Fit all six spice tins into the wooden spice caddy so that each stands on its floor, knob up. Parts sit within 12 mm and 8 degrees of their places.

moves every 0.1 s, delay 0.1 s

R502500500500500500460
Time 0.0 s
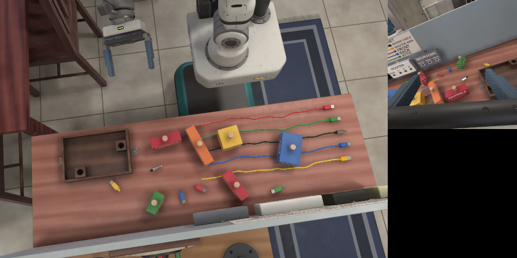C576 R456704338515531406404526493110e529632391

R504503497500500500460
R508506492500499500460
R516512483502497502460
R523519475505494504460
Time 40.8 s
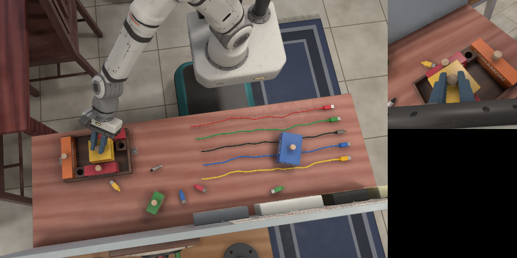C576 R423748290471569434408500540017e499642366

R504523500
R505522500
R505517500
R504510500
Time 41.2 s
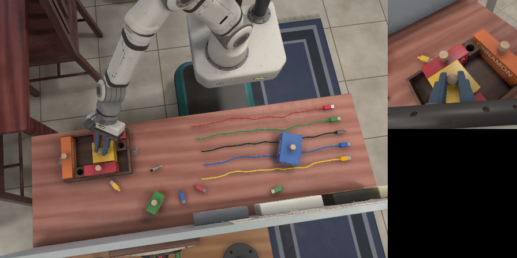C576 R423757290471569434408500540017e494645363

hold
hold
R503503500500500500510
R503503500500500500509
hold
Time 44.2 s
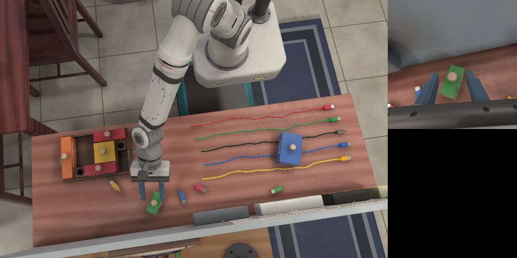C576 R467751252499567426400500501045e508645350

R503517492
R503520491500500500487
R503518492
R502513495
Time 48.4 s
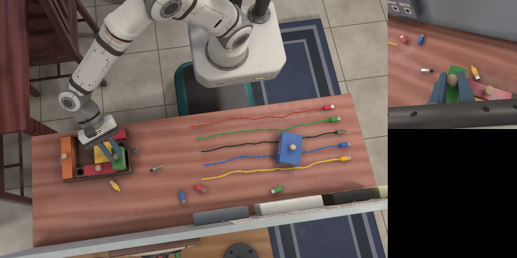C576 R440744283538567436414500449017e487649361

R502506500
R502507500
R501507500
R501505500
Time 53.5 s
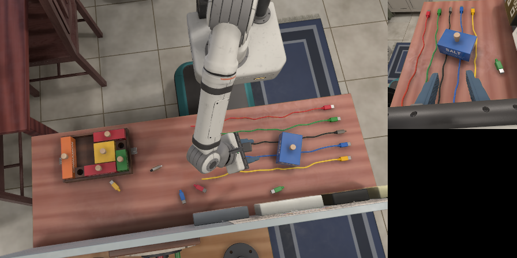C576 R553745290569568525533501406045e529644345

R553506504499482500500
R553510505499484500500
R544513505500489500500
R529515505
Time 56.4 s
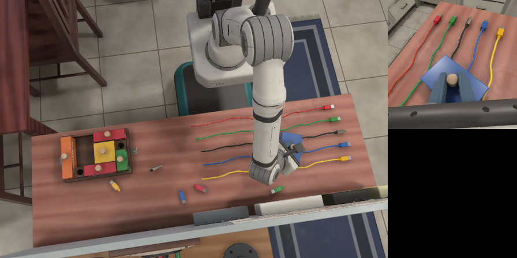C576 R584760296560568542558499418018e544651333

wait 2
R501494500
R500485500500501500500
R496473499499505500500
R490465499499510500500
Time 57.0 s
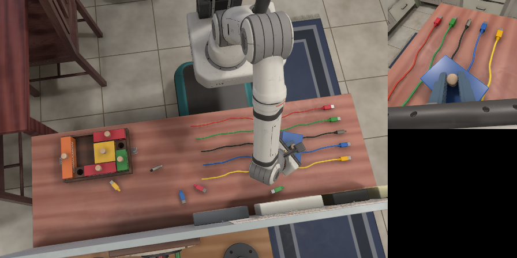C576 R583756296560568541557499418018e543648337

R483464498500514500500
R477468498501517500500
R472475497501519500500
R468480498501519500500
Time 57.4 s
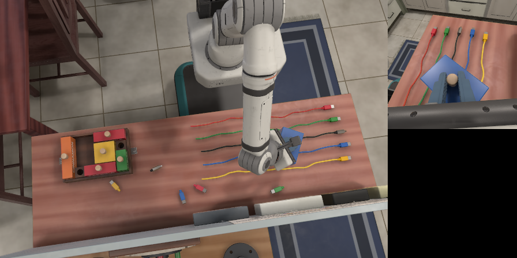C576 R575742295568568527537499407018e536640352

R465485497500519500500
R463490497500519500500
R463494497500519500500
R462496497500519500500
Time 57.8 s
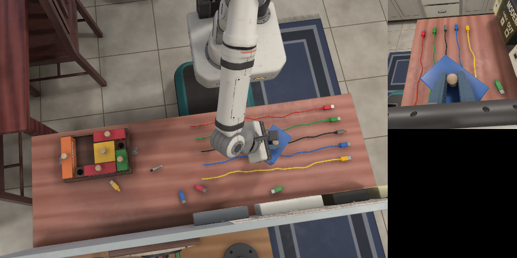C576 R559735294573568507510500400018e530636363

R461498497500519501500
R460499497500519501500
R460500498500518500500
R460501497500519500500
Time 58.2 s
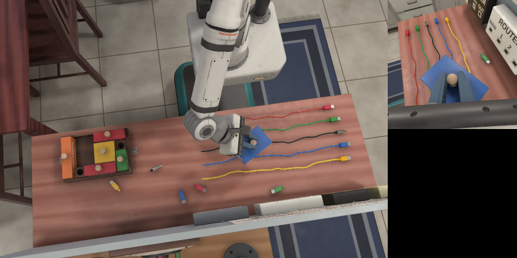C576 R542734293572568486482500402018e527635370

R460502497500519500500
R460501497500519501500
R460501497500519501500
R459501497500519501500
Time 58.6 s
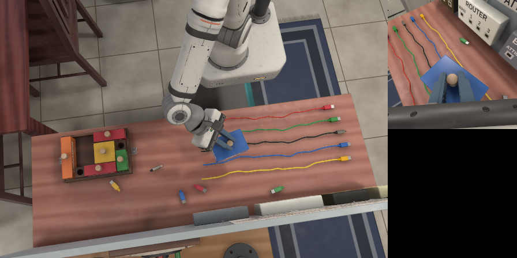C576 R524734292566568467455500411018e525634374

R459501497500519500500
R459501498500519500500
R458500498500519500500
R458500498500519501500
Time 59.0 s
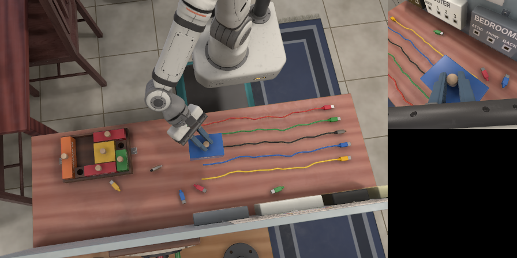C576 R506734291554568450432500426018e523634377

R458501498500519501500
R458501498500519500500
R457500498500520500500
R457501498500520500500
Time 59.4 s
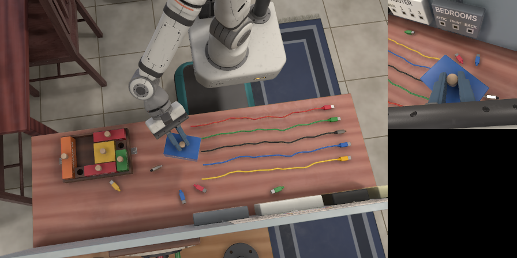C576 R487734290538568437415500448018e520634378

R458501499500519501500
R458501499501519501500
R457500499500519500500
R457500500500519500500
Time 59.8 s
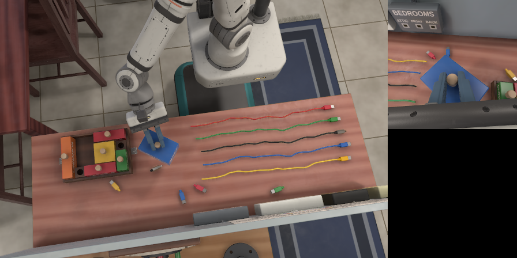C576 R468734290519568429404500474018e517635377

R457500500500519500500
R458500500500520501500
R458501501499520501500
R458501501499519501500
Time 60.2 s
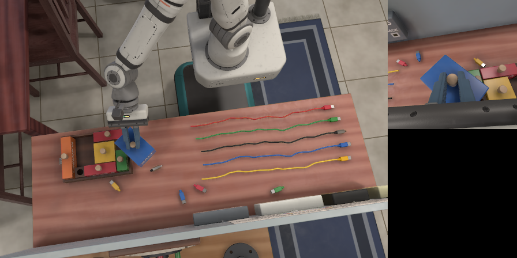C576 R449734290499568427400500502018e514636376

R457501501499519501500
R458502501500519501500
R459502501499519501500
R458504501499519501500
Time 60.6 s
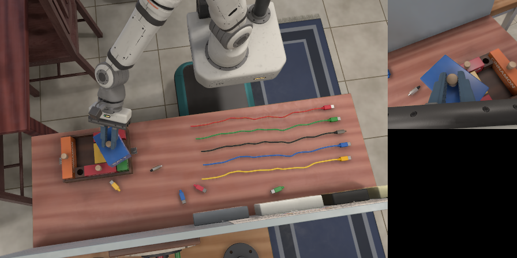C576 R431735291478567429404500529018e509637373

R457507502499520501500
R458510502500519500500
R464514502500515500500
R471517501501510500500
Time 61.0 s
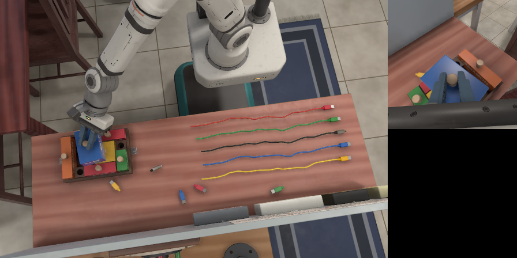C576 R412738292460567438416500554018e501641369

R483518501501505500500
R493516500
R500511501500500500500
hold
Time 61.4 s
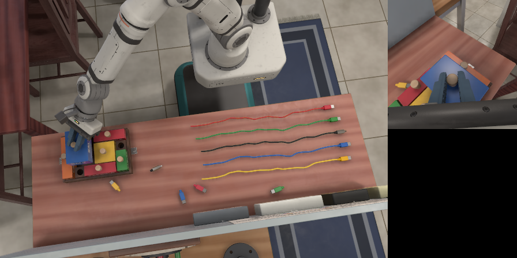C576 R405744292456568441420500559018e495644366

hold
hold
hold
R503504500
R503506500
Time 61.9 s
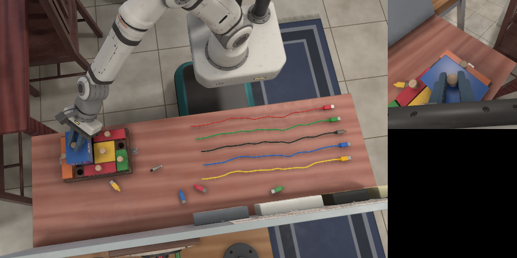C576 R405744292457568441419500559018e495644366

R503510500500501501500
R503514500
R504519500
R504521500
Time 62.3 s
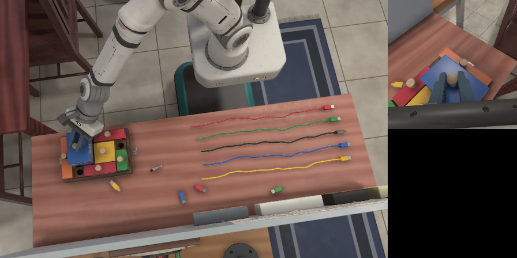C576 R404748292456568442420499560018e493645364

R503518500
R503511500
R504506500
hold
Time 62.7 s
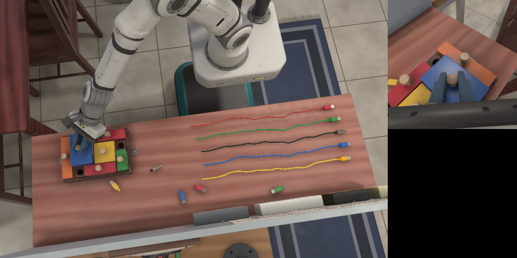C576 R404754292456568442420499560018e491647362

hold
R503502501
hold
hold
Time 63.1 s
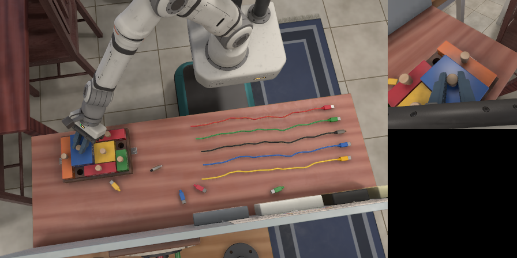C576 R405754292456568442420499560018e491647362

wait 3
R503508500499499500500
R502515500
R502515500
R503509500
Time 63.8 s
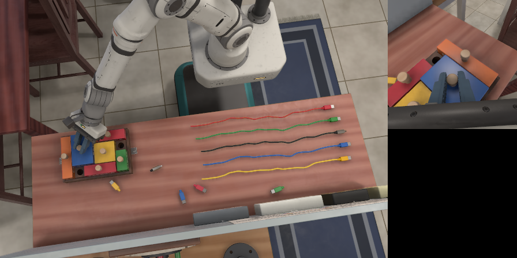C576 R404757292456568441419500559018e488649361

R504504501
hold
hold
R503503500500500500510
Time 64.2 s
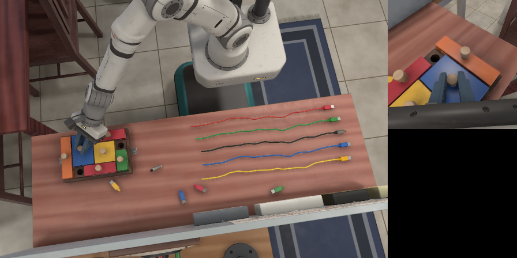C576 R404758292456568441420500559018e488649361

R503503500500500500508
hold
hold
R503498500
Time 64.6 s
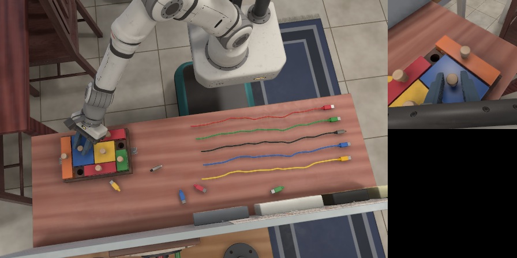C576 R404759292456568441419500559026e488649361

R503492500
R504482501500500501540
R506472504500500501540
R512466510500500500540
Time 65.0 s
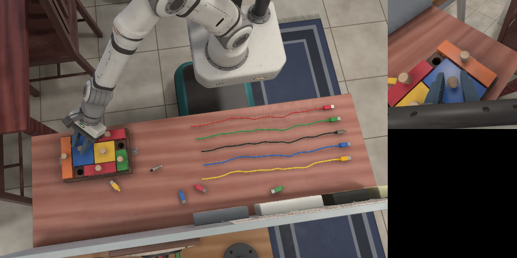C576 R405751293456568441419500559035e492646364

R520466518500501500540
R525470524500501500540
R527474526500500501540
R524482523500500501540
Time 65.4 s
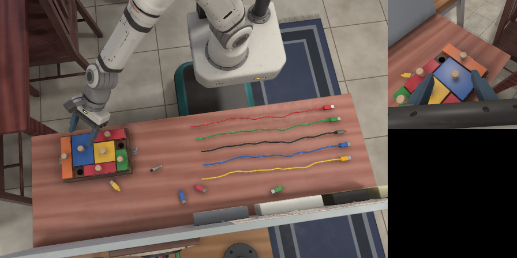C576 R414737302456568441420499560071e507638374

R518489516500500500539
R511496508
R505500503
hold
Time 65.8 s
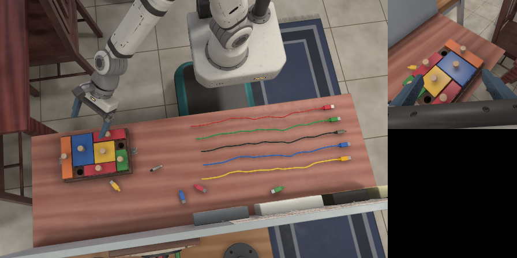C576 R418733306456568441420499560107e513635378

hold
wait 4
R502502499
hold
hold
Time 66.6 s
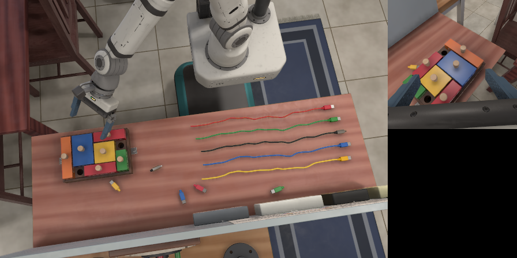C576 R418733306456568441420500560110e513635378

R502502500
hold
hold
hold
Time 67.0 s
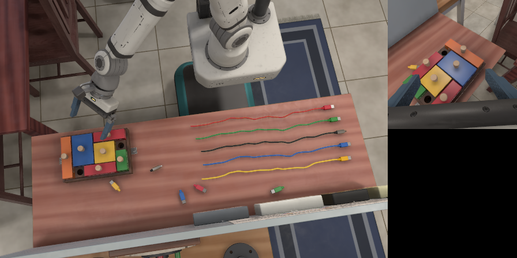C576 R418734306456568441420499560110e513635378

hold
hold
hold
hold
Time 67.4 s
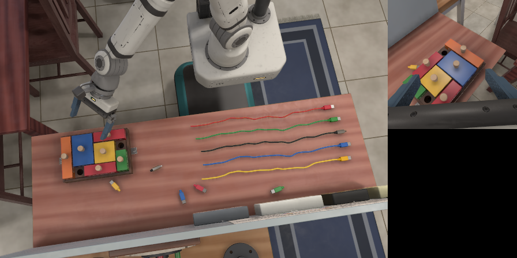C576 R418734306456568441420500560110e513635378

done
